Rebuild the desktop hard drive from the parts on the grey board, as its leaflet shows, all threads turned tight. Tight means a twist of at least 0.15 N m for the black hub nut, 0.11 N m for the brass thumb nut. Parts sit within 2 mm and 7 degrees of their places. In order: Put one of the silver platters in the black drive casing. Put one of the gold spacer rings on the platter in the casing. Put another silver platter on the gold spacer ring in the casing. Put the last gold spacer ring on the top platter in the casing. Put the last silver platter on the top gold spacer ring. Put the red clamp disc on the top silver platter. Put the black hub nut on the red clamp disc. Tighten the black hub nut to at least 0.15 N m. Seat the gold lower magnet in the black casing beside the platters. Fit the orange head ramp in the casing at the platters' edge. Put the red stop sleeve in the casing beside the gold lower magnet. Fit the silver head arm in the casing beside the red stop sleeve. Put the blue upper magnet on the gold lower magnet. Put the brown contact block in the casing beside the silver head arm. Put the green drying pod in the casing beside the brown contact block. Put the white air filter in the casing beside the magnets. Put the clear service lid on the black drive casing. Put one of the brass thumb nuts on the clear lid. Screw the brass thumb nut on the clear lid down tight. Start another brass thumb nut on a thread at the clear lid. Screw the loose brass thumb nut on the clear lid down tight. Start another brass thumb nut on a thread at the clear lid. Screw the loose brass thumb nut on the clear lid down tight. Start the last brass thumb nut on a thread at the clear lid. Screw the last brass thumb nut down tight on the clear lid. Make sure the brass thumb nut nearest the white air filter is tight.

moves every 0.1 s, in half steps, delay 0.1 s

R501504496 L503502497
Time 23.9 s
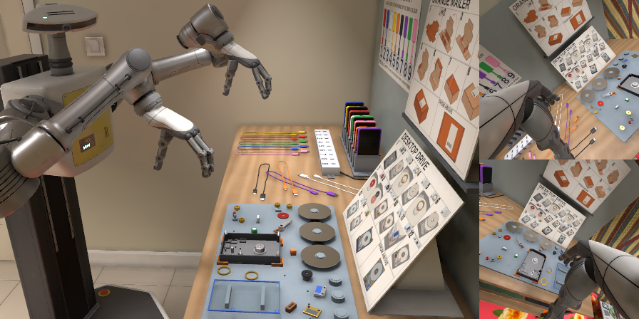C522 R467603486500600500596500473104t509490633i525612635m507613635r489613631e394585427 L503584576500600500404500527103t509510633i525388635m506387635r489387631e484567664

L501502511e485492532
L499502531e470480560
R501502499 L493502564e452480592
L490502594e435490614
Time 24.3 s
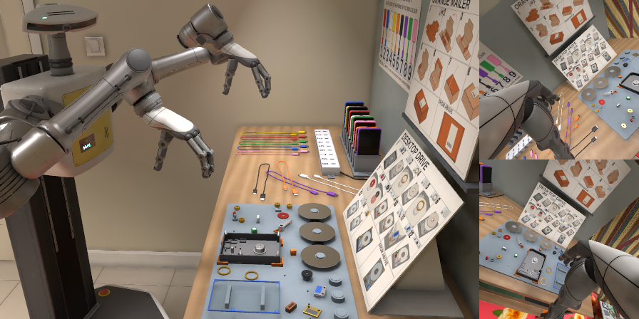C522 R467604486500600500596500473104t509490633i525612635m507613635r489613631e394585427 L503584580500600500404500527103t509510633i525388635m506387635r489387631e482565668

L490502615
L489502622
L489500622
L489500619e373490617
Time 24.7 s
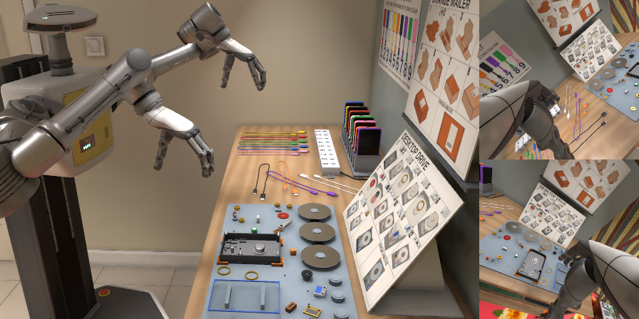C522 R467603487500600500596500473104t509490633i525612635m507613635r489613631e394586427 L500584604501600499404501527103t509510633i525388635m506387635r489387631e468564691

L488500621
L488502621
L489500619
L489500617
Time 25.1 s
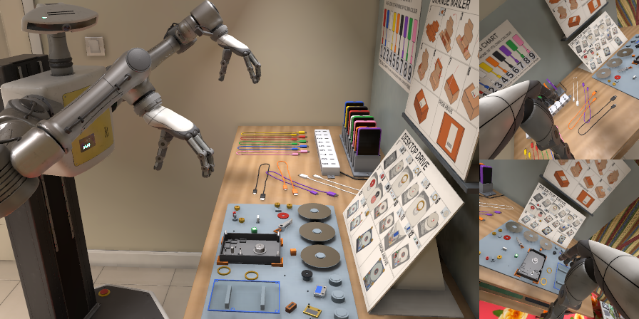C522 R467603487500600500596500473104t509490633i525612635m507613635r489613631e394585427 L497584630500600500404501528103t509510633i525388635m506387635r489387631e441560711

L491500600
L495500574
L499500543
L502502515
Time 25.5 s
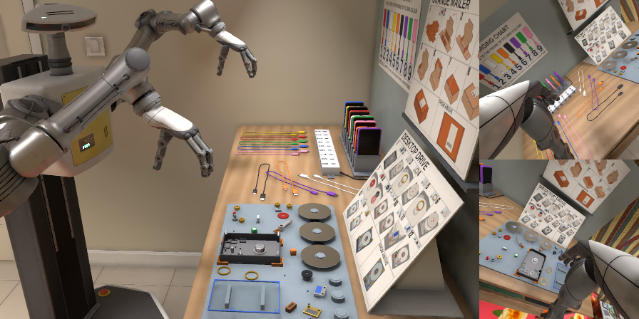C522 R466603486500600500596500473104t509490633i525612635m507613635r489613631e394586427 L495584649500600500404501528103t509510633i525388635m506387635r489387631e412548717

hold
hold
hold
hold
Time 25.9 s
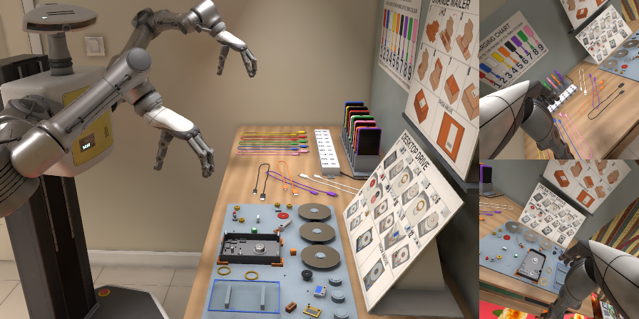C522 R467603486500600500596500473104t509490633i525612635m507613635r489613631e394586427 L495584651500600500404500527103t509510633i525388635m506387635r489387631e408547717

hold
L505502491
hold
hold
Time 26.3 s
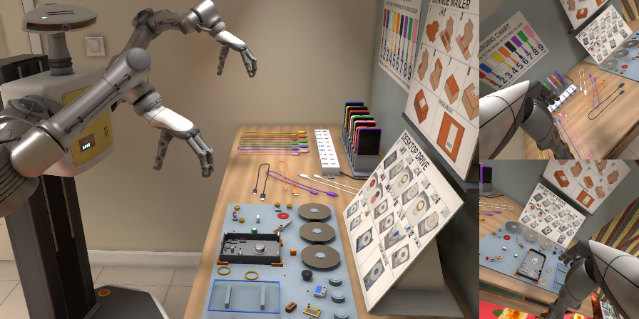C522 R467603486500600500596500473104t509490633i525612635m507613635r489613631e394586427 L495584650500600500404500527103t509510633i525388635m506387635r489387631e409547717

hold
hold
B504495504
B511485513
L505502491 B521472524
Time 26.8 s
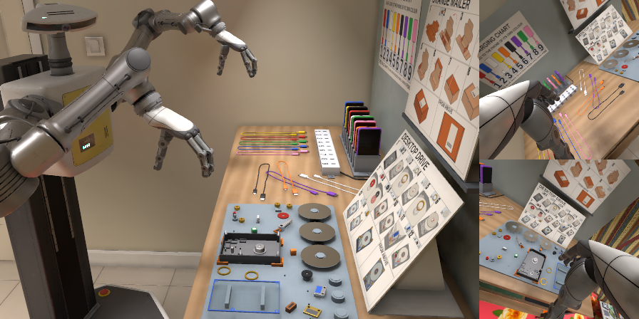C522 R467603487500600500596500473104t509490633i525612635m507613635r489613631e394586426 L495584650500600500404500527103t509510633i525388635m506387635r489387631e409547717

B529461532
B534455537
B535453539
B534455538
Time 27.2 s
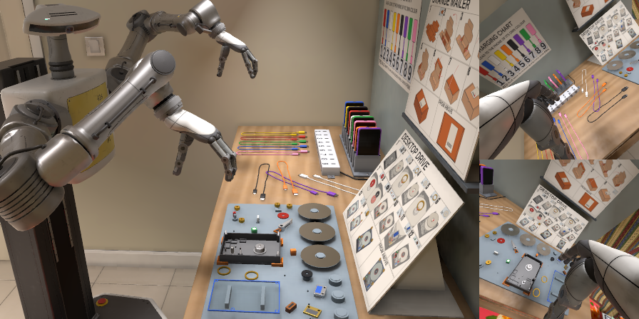C522 R481604478500600500598500481104t509490633i525612635m507613635r489613631e413586413 L496584644500600500402500519103t509510633i525388635m506387635r489387631e406547704

B529461533
B522470525
B513483515
hold
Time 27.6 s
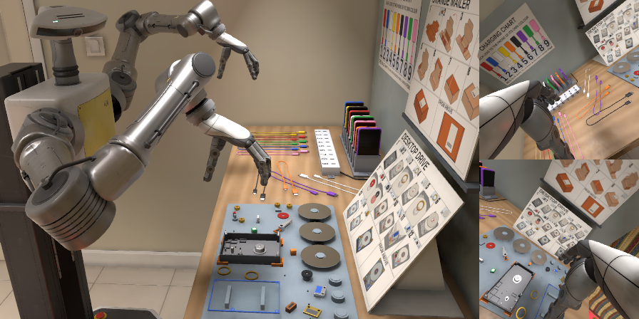C522 R498604472500600500600500490104t509490633i525612635m507613635r489613631e437585401 L497584638500600500400500510103t509510633i525388635m506387635r489387631e400547689

hold
hold
hold
hold
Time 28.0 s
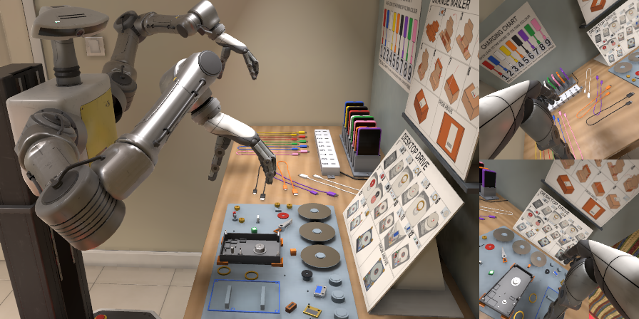C522 R499603473500600499600500492104t509490633i525612635m507613635r489613631e440585400 L496584639500600500400500508103t509510633i525388635m506387635r489387631e399547688

hold
hold
hold
hold
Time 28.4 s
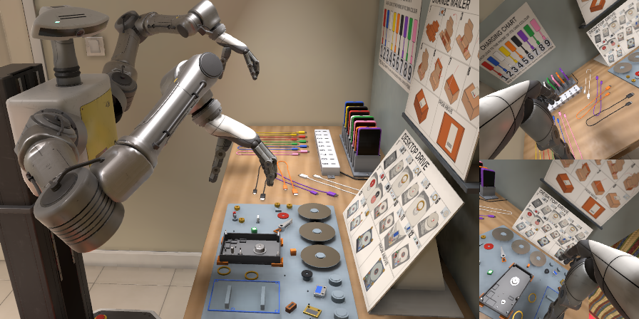C522 R500604472500600500600500491104t509490633i525612635m507613635r489613631e439586399 L497584638500600500400500509103t509510633i525388635m506387635r489387631e400547688

hold
hold
Ri499500500m500493500r500498500
Ri496500500m499472494r499479500
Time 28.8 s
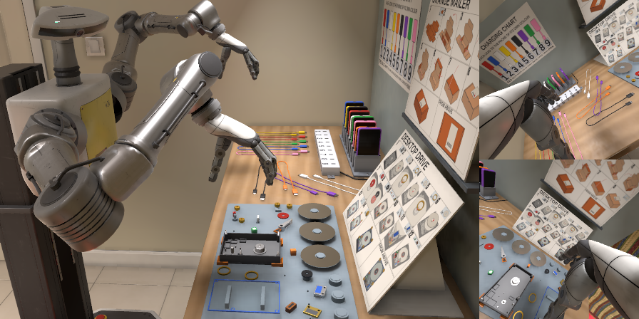C522 R500603472500600500600500491104t509490633i525612635m507613635r489613631e439586399 L497584638500600500400500509103t509510633i525388635m506387635r489387631e400547688

Ri493500500m499446474r499445485
Ri493500499m500444451r500437458
Rm501465457r501455444
Rm501489476r502484456
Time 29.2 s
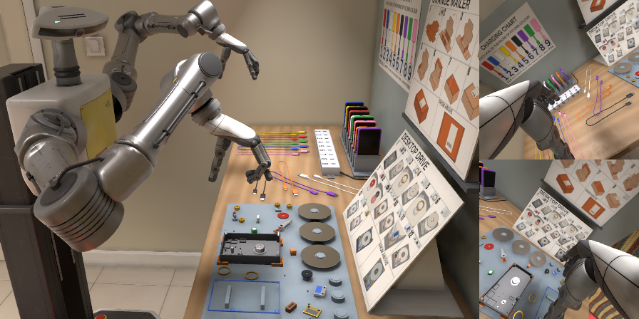C522 R499603472500600500600500491079t509490633i519611635m505559610r488560616e439586399 L497584638500600500400500509103t509510633i525388635m506387635r489387631e400547688

Rm501497492
Rm500499494
R503504498t501504501i500501500r500500498
R510510497500502500500t501507501i499498500
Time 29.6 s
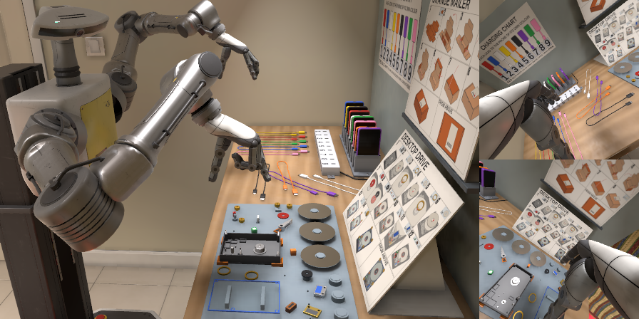C522 R500603472500600500600500491071t509490633i517608636m507547585r489544573e439586399 L497584638500600500400500509103t509510633i525388635m506387635r489387631e400547688

R519518498501504502500t502510501i500494500
R532530499500506503500t502510500i500491500
R544540499500510503500t502510500i500490500
R550546500500512503500t502509497i500490496
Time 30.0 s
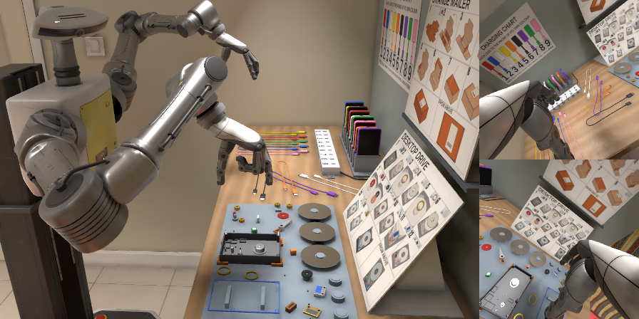C522 R503606472499600500599501489057t510500634i516601636m506547581r489544571e441587401 L497584638500600500400500509103t509510633i525388635m506387635r489387631e400547688

R554550502502512503500t502509494i500490493
R556550501502512503500t503510491i500491491
R554550499501512502500t503510490i500491491
R554550499500514503500t502510493i500491494
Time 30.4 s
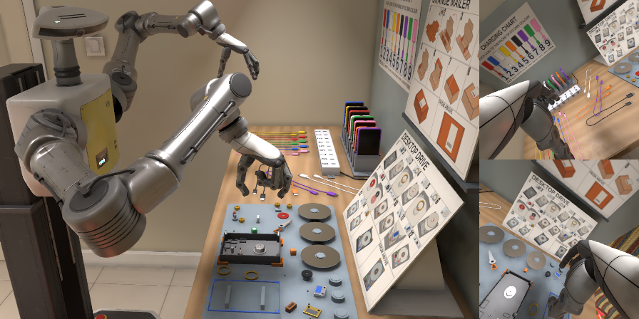C522 R512614473497600501598503482040t513511630i517589631m506547581r489544571e448592405 L497584638500600500400500509103t509510633i525388635m506387635r489387631e400547688

R554552502500514503500t502509497i501490497
R554552502501512502500t501507499i500497499
R556550501501512502500t501504500i501496500
R556550501501512502500t500503500e535530536
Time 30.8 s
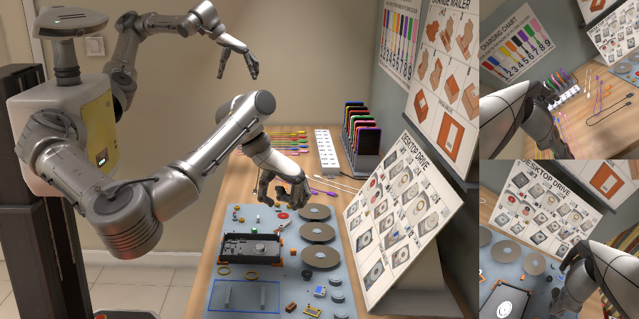C522 R524625474494600501596506472021t515524622i517577623m506547581r489544571e454597410 L497584638500600500400500509103t509510633i525388635m506387635r489387631e400547688

R556550501501512502500t499497503i501493499m500500499r500500499e536526538
R554552502501514502500t500499500i500499500r500499500e532524536
R554550502501514502500t500501499r500499500
R556550501501512502500r500500501
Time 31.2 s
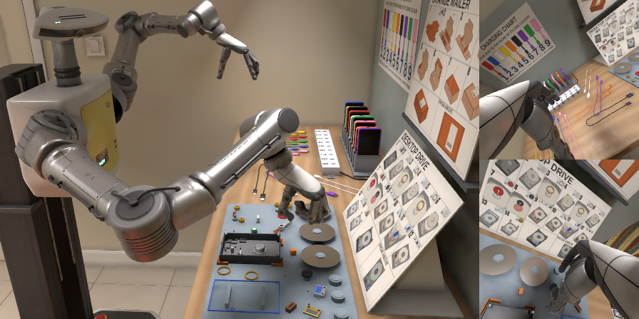C522 R533634474492600503593508465019t515525623i518573623m507547580r489544571e460602416 L497584638500600500400500509103t509510633i525388635m506387635r489387631e400547688

R554552499501512502500m500500501
R554552499501512502500t500501500
R553552500501512502500
R548550501503512500500
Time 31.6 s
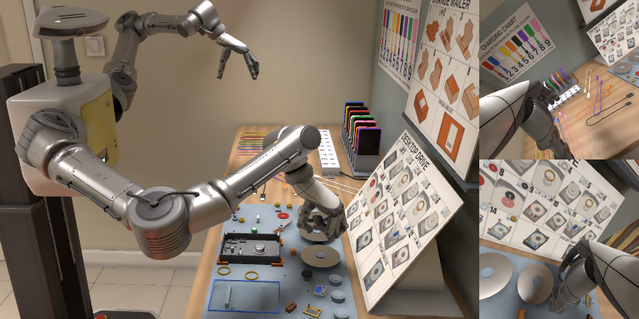C522 R544644475490599504589511456018t516526622i518575623m507547580r489543572e465606423 L497584638500600500400500509103t509510633i525388635m506387635r489387631e399547688

R540548500503510500500
R527540500
R517528500500504500500
R509516498
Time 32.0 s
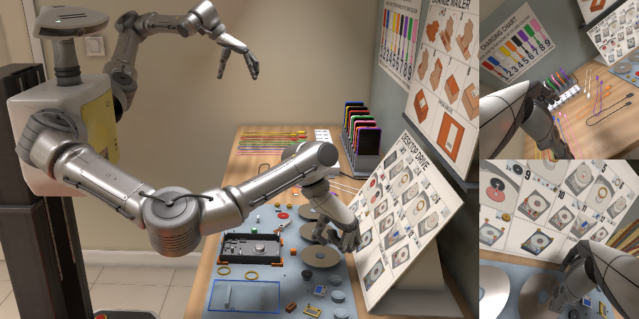C522 R553654476488599507586514450017t516527622i518575623m507547581r489543572e469609430 L497584638500600500400500509103t509510633i525388635m506387635r489387631e399547688

hold
hold
hold
hold
hold
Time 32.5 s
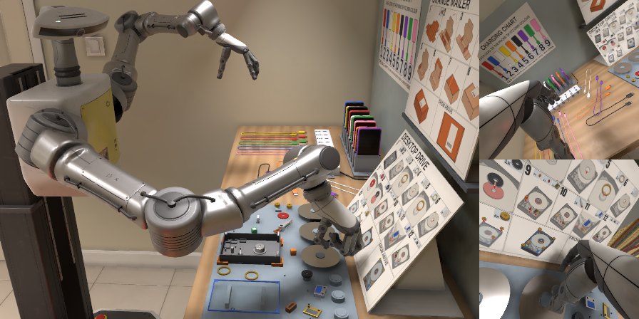C522 R554656476489599507585513449017t516527622i518575623m507547581r489543572e469610431 L497584638500600500400500509103t509510633i525388635m506387635r489387631e399547688

R504504495
R504506495
hold
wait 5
R501514502
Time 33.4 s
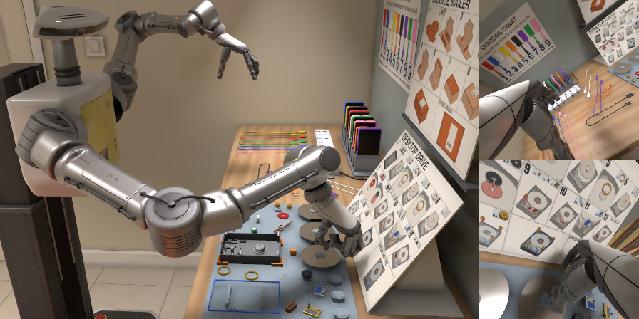C522 R554656475489599507585513449017t516527622i518575623m507547581r489543572e469610430 L497584638500600500400500509103t509510633i525388635m506387635r489387631e399547688

R500526503e500514507
R500530503e499520508
R500526500
R498518501
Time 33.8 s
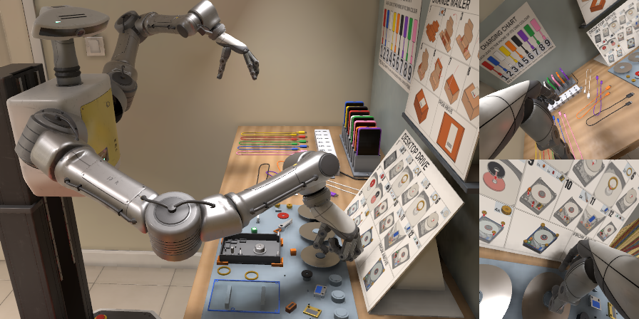C522 R554660476489599507585513449017t516527622i518575623m507547581r489543572e469613431 L497584638500600500400500509103t509510633i525388635m506387635r489387631e399547688

R494510502
R491504504
R491504504
R492504503
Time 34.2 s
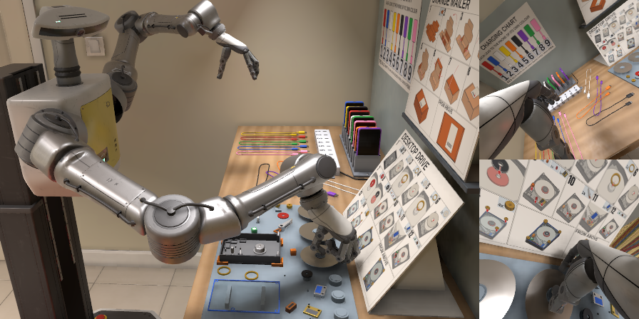C522 R552661477489599507585513449018t516527622i518575623m507547581r489543572e468614431 L497584638500600500400500509103t509510633i525388635m506387635r489387631e399547688

R494504502500500497500i500499500
R496502501496500491500
R497502502491500484500i500497500
R497500502488500481500i500496499
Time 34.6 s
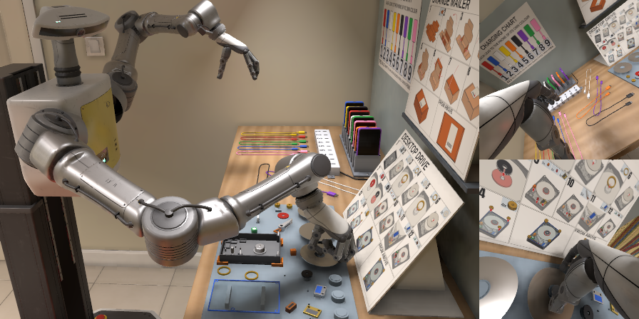C522 R551661478493600504585508449018t516527622i517577624m507547581r489543572e467614430 L497584638500600500400500509103t509510633i525388635m506387635r489387631e399547688

R497500502487498480500
R497502502487500480500i501495499
R497502502487500480500i501494499
R498504501492500486500i501494498
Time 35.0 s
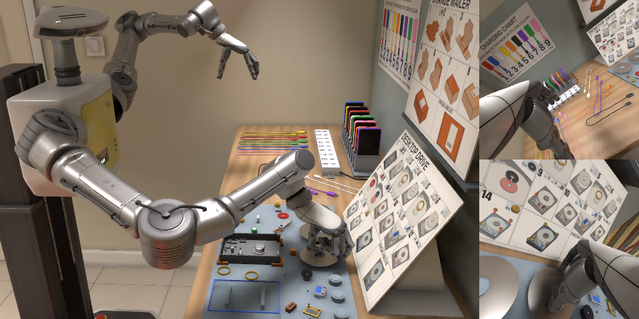C522 R551660478508600496585491449018t516527622i517576624m507547581r489543572e466614427 L497584638500600500400500509103t509510633i525388635m506387635r489387631e399547688

Rt500500501i500498499
Ri500501500
Ri500502500
Rt500501501i500499501
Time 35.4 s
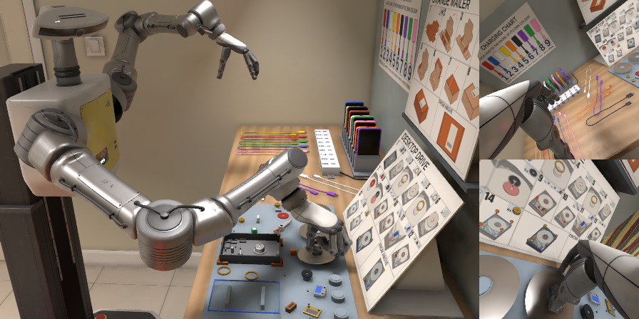C522 R551660478512599493585486449016t516528622i518573623m507547581r489543572e465615427 L497584638500600500400500509103t509510633i525388635m506387635r489387631e399547688

Rt500504500i500496500
Rt501505500
R503506498t500501500i500499499
Rt500503499i501496498m500500499r500500498
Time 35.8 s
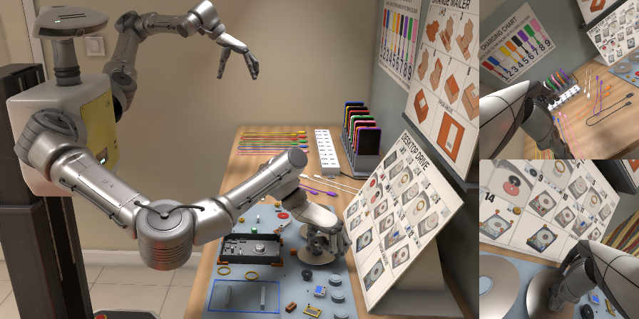C522 R551660478512599493585486449015t516529622i517573624m507547581r489543572e465615427 L497584638500600500400500509103t509510633i525388635m506387635r489387631e400547688

Rt500505499i501493497m500500496r500500497
Rt500506499r500500497
R502500496t500506499m500500496r500500497
R502494496t500506499m500500497r500500497
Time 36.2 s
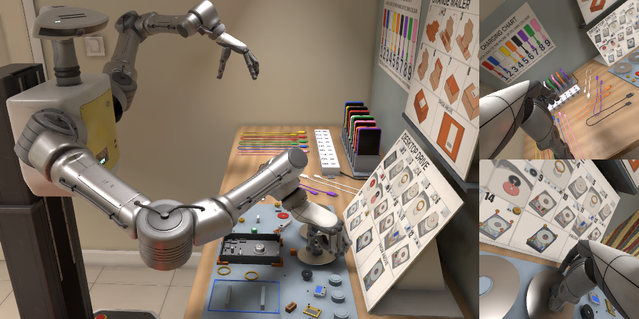C522 R551660478512599493585486449015t516529622i518573624m507547577r489543569e465615427 L497584638500600500400500509103t509510633i525388635m506387635r489387631e400547688

R503486498t500506499m500500497r500500497
R502480499t500506498i501494498m500500497r500500497
R502474499t500506498m500500497r500501497
R500472497
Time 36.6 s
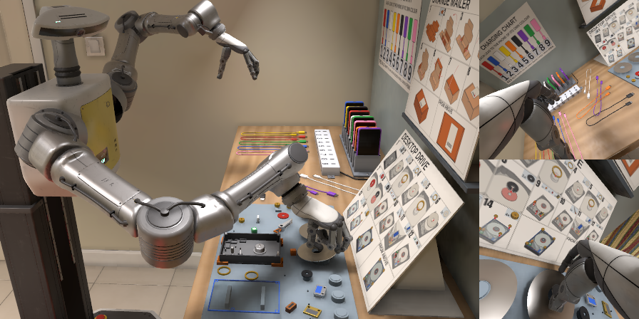C522 R551656478512599493585486449014t516529622i518572623m507547573r489544565e465613427 L497584638500600500400500509103t509510633i525388635m506387635r489387631e399547688

R503482498t500506498m500500497r500501497
hold
Rt500506498m500501497r500501498
hold
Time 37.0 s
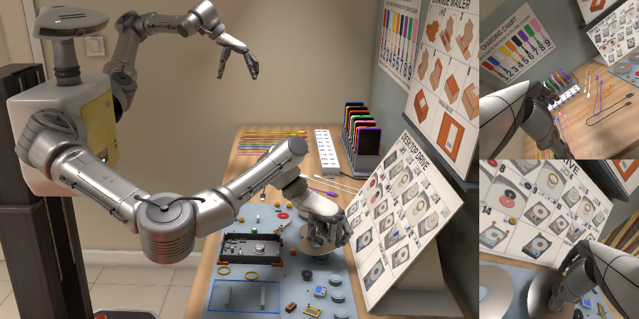C522 R551653478512599493585486449015t516529622i518572623m507547569r489545562e466611426 L497584638500600500400500509103t509510633i525388635m506387635r489387631e399547688

hold
Rt500506499m500501499r500501499
hold
hold
R490502500e502502503
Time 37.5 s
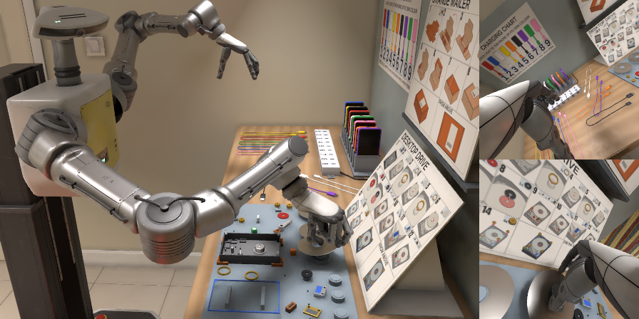C522 R551653478512599493585486449015t516529622i518572623m507548568r489546560e466611426 L497584638500600500400500509103t509510633i525388635m506387635r489387631e399547688

R474500505501500502500e498502497
R446498511
R420498517501500504500e492480483
R401502522e494460479
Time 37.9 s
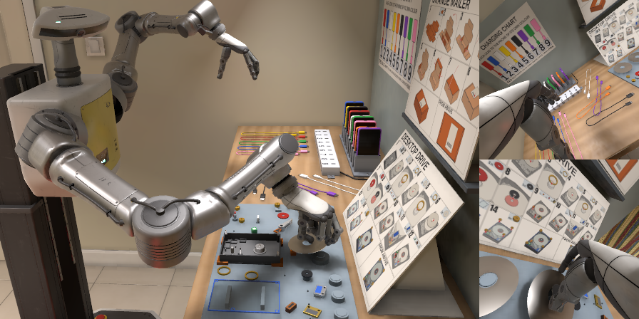C522 R545652479512599493585486449015t516529622i518572623m507548568r489546560e464611424 L497584638500600500400500509103t509510633i525388635m506387635r489387631e399547688

R395504524500500507500e498458484
R401508522e503458490
R418514517500500507500e509458498
R448518511e513468508
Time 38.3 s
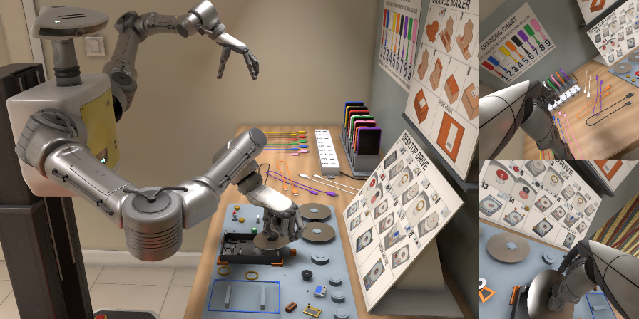C522 R522653485510599494586488450015t516529622i518572623m507548568r489546560e462604419 L497584638500600500400500509103t509510633i525388635m506387635r489387631e399547688

R474518505e512478506
hold
R499506498
hold
